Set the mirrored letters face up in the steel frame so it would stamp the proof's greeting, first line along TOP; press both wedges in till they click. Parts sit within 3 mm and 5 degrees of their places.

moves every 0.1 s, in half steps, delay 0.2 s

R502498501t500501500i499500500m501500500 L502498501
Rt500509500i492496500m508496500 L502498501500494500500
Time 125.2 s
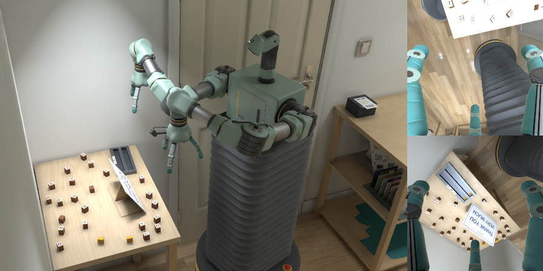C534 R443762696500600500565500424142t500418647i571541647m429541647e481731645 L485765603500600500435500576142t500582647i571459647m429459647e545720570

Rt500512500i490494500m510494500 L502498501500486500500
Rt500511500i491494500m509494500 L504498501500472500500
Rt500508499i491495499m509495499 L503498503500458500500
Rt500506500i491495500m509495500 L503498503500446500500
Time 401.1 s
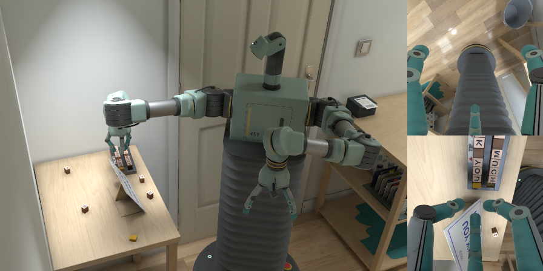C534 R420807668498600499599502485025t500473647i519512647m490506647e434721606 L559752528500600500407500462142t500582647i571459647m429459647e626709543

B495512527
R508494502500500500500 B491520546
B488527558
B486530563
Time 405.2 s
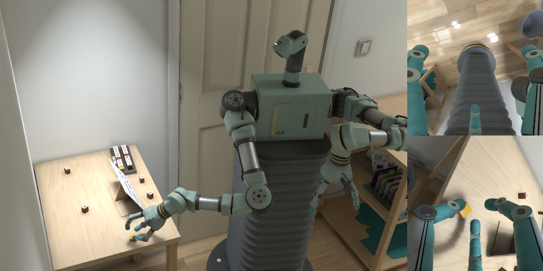C534 R445830572428570504470464588035t500474647i522513647m478513647e556779565 L607752536500600500420500440142t500582647i571459647m429459647e668709568

hold
R498496504
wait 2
R500504504500512500500
R498510504500522500500
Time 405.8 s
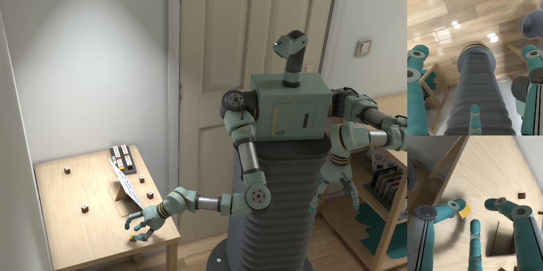C534 R445830572428570504470464588035t500474647i522513647m478513647e556779565 L607752536500600500420500440142t500582647i571459647m429459647e668709568

R499518502500522500500
R500522500499514502500
R502524501
R501522503500502500500e494500499
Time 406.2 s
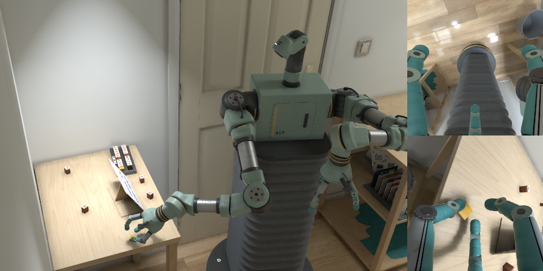C534 R444832572429570511479464591035t500474647i522513647m478513647e554775562 L607752536500600500420500440142t500582647i571459647m429459647e668709568

R500514504
R500508504
hold
R503500504
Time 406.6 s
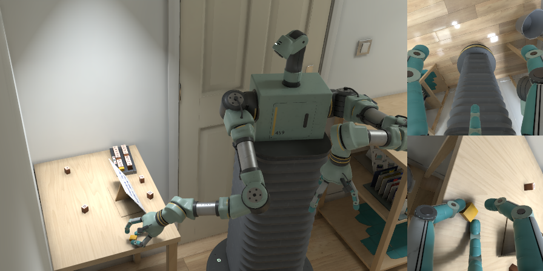C534 R444836572429569513481464591035t500474647i522513647m478513647e553775562 L607752536500600500420500440142t500582647i571459647m429459647e668709568

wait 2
Rt500506500i490495501m506497500
Rt500511500
Rt500515500i489494500m505497500
Rt500507500i494496499
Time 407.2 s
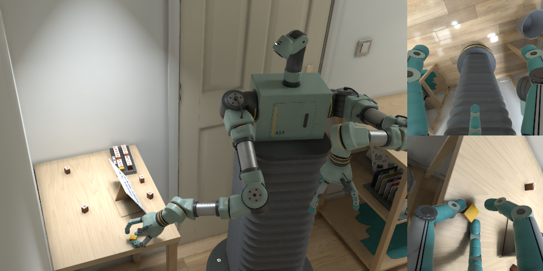C534 R444836572429569512481464591032t500476647i521512647m479513647e553776563 L607752536500600500420500440142t500582647i571459647m429459647e668709568

Rt500503499m504494498
Rt500498497m507490496
Rt500495495m508487494
Rt500493495m510486493
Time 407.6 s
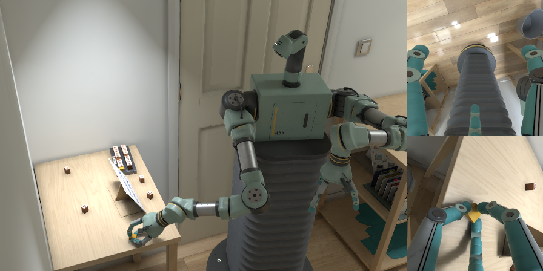C534 R445836572429570513481464591018t500485648i511506647m481513648e553776563 L607752536500600500420500440142t500582647i571459647m429459647e668709568

Rt500497495
Rt500503498m508492495
hold
hold
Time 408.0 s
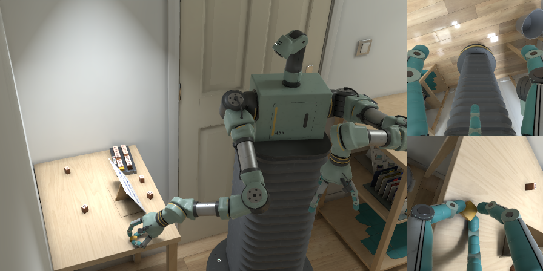C534 R445836572429570513481464591019t500474644i511506647m486505645e553776563 L607752536500600500420500440142t500582647i571459647m429459647e668709568

hold
hold
hold
hold
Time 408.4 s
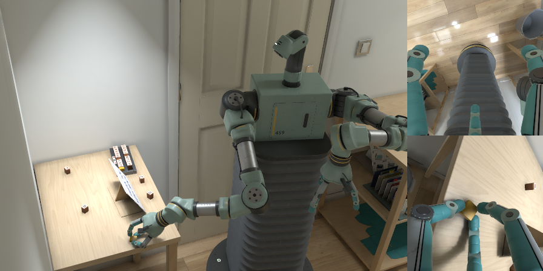C534 R445836572429569512481464591018t500474644i511506647m487505644e553776563 L607752536500600500420500440142t500582647i571459647m429459647e668709568

R501500503
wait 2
Rm493508504
Rm489512505
R500498504m487514506
R500494504t500502500m492507503
R500492504m495500501
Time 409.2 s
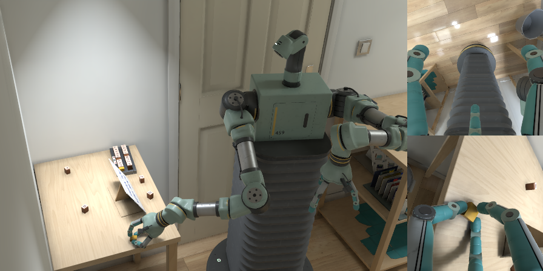C534 R445837572429570512481464591021t500478643i511506647m482513648e553776563 L607752536500600500420500440142t500582647i571459647m429459647e668709568

R501492503m499492499
R501494503
Rm500494499
Rt500496503m495501499
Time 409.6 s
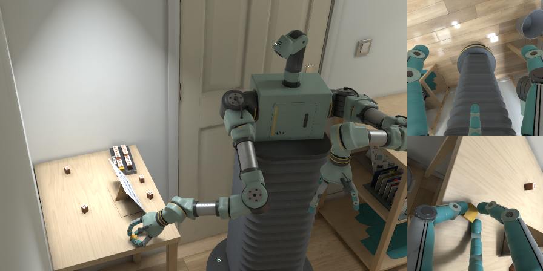C534 R445836572429569513481464591023t500480643i511506647m478514649e553776563 L607752536500600500420500440142t500582647i571459647m429459647e668709568

Rm497502498
Rm497504497
Rt500499501m500503497
Rm502500500
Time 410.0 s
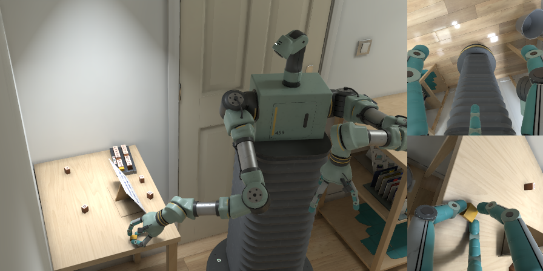C534 R445836572429570513481464591026t500476646i511506647m476512647e554776562 L607752536500600500420500440142t500582647i571459647m429459647e668709568

hold
hold
hold
hold
hold
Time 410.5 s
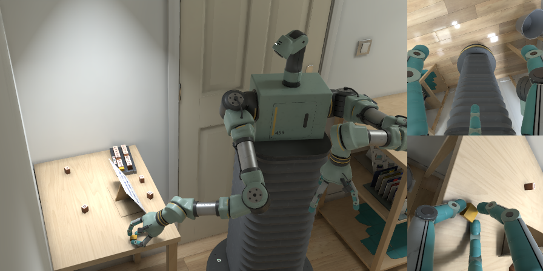C534 R445836572429570513481464591025t500475647i511506647m478513646e554776563 L607752536500600500420500440142t500582647i571459647m429459647e668709568

R502496505500492500500
R502496505500482500500
R503496506500474500500
R504496505500474500500
R503496504499482502500
hold
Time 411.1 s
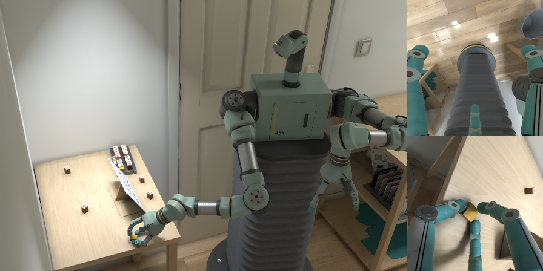C534 R445836573429570507473464589025t500475647i511506647m478513646e555781566 L607752536500600500420500440142t500582647i571459647m429459647e668709568

hold
hold
Rt500502500i509505499m502498500
R501496503501500498500
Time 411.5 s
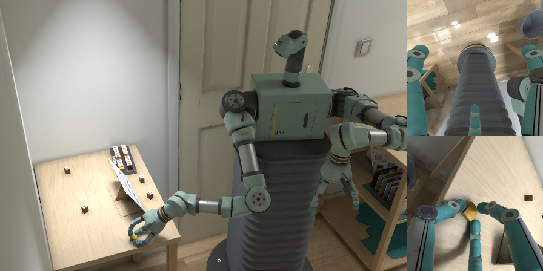C534 R445836572428569501466464587025t500475647i511506647m478513646e557785570 L607752536500600500420500440142t500582647i571459647m429459647e668709568

Ri508505500
hold
R501500503
hold
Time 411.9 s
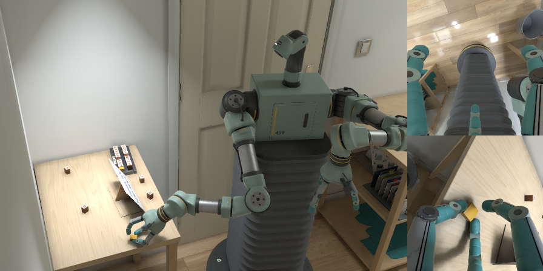C534 R445836572428570501466464587029t500477647i519511646m480511646e556785570 L607752536500600500420500440142t500582647i571459647m429459647e668709568

R501500503
hold
R501498503
hold
R501498503
hold
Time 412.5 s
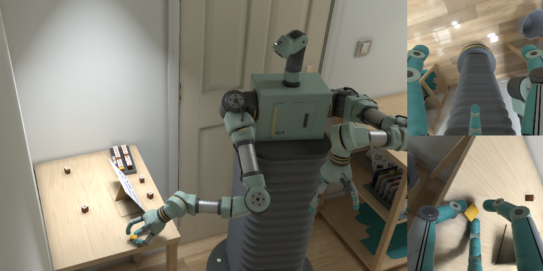C534 R445836573428570501466464587029t500477647i520511647m480511646e556785570 L607752536500600500420500440142t500582647i571459647m429459647e668709568

hold
Rt500505500i491494500m503498501
hold
Rt500503500m503499500
Rm504498499
Rt500502499m506497498
Ri499500500m507495498
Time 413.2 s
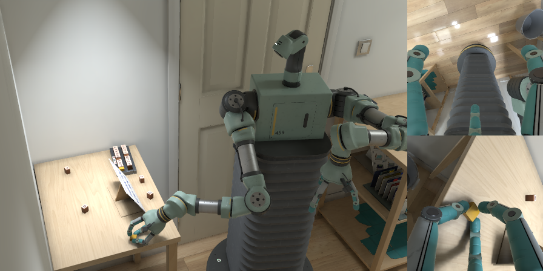C534 R445836573428570501466464587020t500481647i512506647m481511647e556785570 L607752536500600500420500440142t500582647i571459647m429459647e668709568

Rt500503498m507494497
Rt500504498m505493497
Rt500505498m503492497
hold
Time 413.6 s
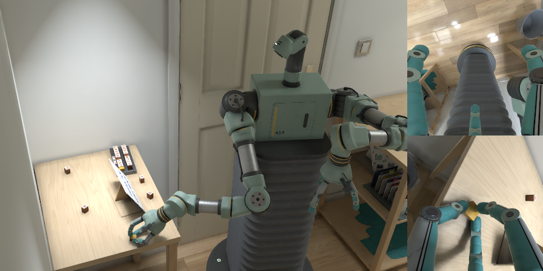C534 R445836573428570501466464587017t500480647i510506647m485510647e556785570 L607752536500600500420500440142t500582647i571459647m429459647e668709568

hold
R501494503
R501490503
R501484503e502488492
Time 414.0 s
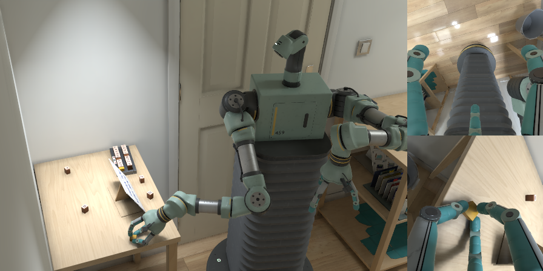C534 R445836573428570501466464587018t500479647i510506647m484509647e556785570 L607752536500600500420500440142t500582647i571459647m429459647e668709568

R501482503498500499500e497484487
R498484504498502490500
R495486504500506478500
R487486507502512461500
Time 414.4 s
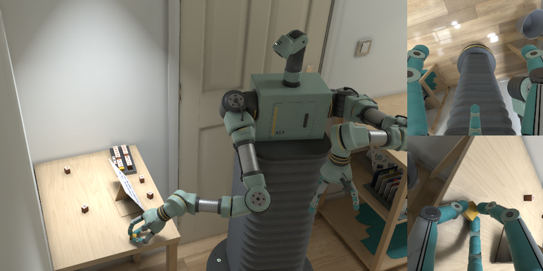C534 R445834573428570501466464587018t500479647i510506647m484509647e556784569 L607752536500600500420500440142t500582647i571459647m429459647e668709568

R484486510502518445500e383392421
R483488511500520435500e354372425
R483488511497522431500e337370445
R482490513495522432500e331386474
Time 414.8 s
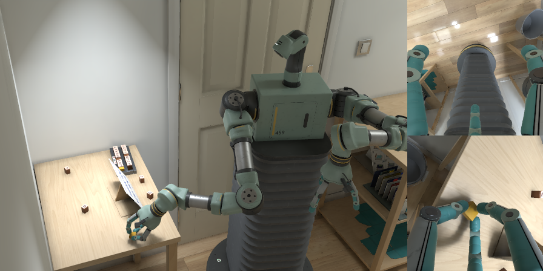C534 R444833573444583506465470589018t500479647i510506647m484509647e545774560 L607752536500600500420500440142t500582647i571459647m429459647e668709568

R481492515492522433500e329400499
R483494516490522432500e330422525
R483496516487520433500
R481498515485520434500
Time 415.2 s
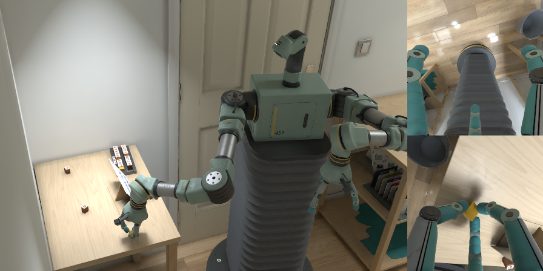C534 R441832575483598508468487594018t500479647i510506647m484509647e515753553 L607752536500600500420500440142t500582647i571459647m429459647e668709568

R481502515482522434500
R483504516482522434500
R485506517480520438500
R485506515481516450500
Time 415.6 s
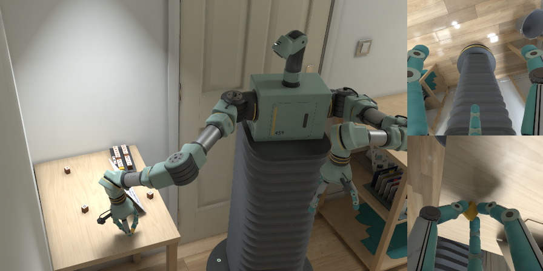C534 R439833577524597499479506598018t500479647i510506647m484509647e486744564 L607752536500600500420500440142t500582647i571459647m429459647e668709568

R490508511484512465500
R495504504490508481500
R501500503
hold
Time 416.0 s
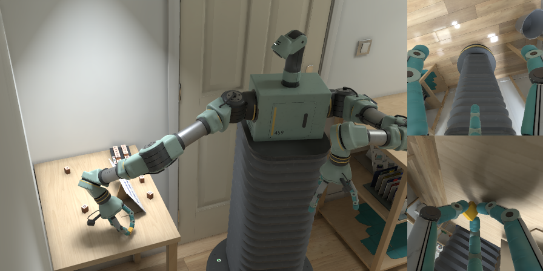C534 R437835579554583485494521598018t500479647i510506647m484509647e465748583 L607752537500600500420500440142t500582647i571459647m429459647e668709568

hold
hold
R501502503
R501506503e509522500
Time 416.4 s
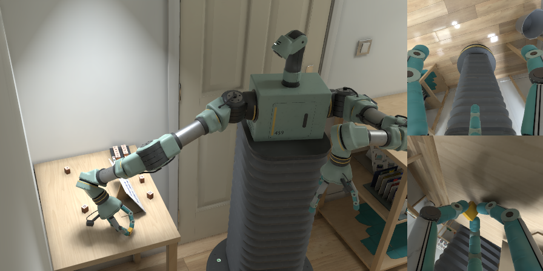C534 R437835579556581482497523597018t500479647i510506647m484509647e464750586 L607752536500600500420500440142t500582647i571459647m429459647e668709568

R503506504501500503500e509524496
R504504502e510522494
hold
hold
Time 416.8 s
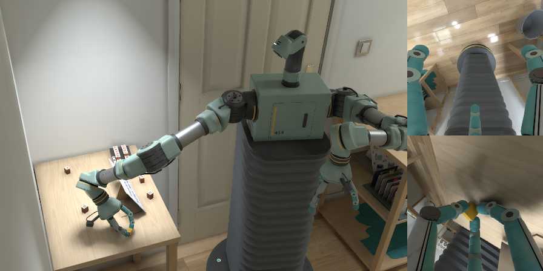C534 R437836579556581483497523597018t500479647i510506647m484509647e464752585 L607752537500600500420500440142t500582647i571459647m429459647e668709568

hold
hold
hold
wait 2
R504496502
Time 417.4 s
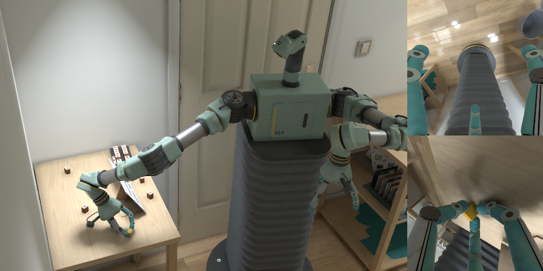C534 R437837579555581483497523597018t500479647i510506647m484509647e465753585 L607752536500600500420500440142t500582647i571459647m429459647e668709568

hold
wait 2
Rt500487500m490506500
Rt500485498m491505498
Rt500487497m492505498
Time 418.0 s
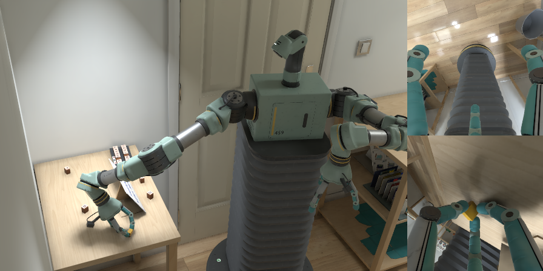C534 R437837579555582483496523597018t500479647i510506647m483509647e465753585 L607752536500600500420500440142t500582647i571459647m429459647e668709568

Rt500498500m496503500
Rt500505501m500501501
Rt500507502m502500502
hold
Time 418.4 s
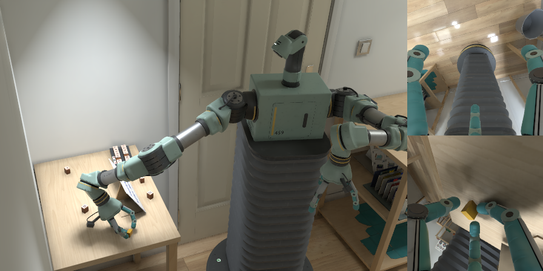C534 R437837579555582483496523597033t500467645i510506647m475514645e465753585 L607752536500600500420500440142t500582647i571459647m429459647e668709568

Rt500503500
Rm501499500
Rt500501500
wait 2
R502476501
R504458502499502502500
